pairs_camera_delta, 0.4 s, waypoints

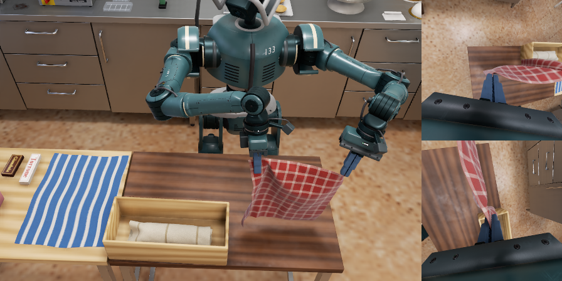R 131 77 1106, 8 86 50, -2 51 -86, 2. L 378 85 1099, -30 82 50, -93 -37 6, 1. Base. Camera 1171, 1 -70 -72

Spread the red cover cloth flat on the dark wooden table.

R: position x=+0 y=+0 z=+0 grip=+3 | L: position x=+0 y=+0 z=+0 rotation rx=+0.0 ry=+0.1 rz=+0.0 grip=-1 | base forward=+0 left=+0 turn_left=+0.0
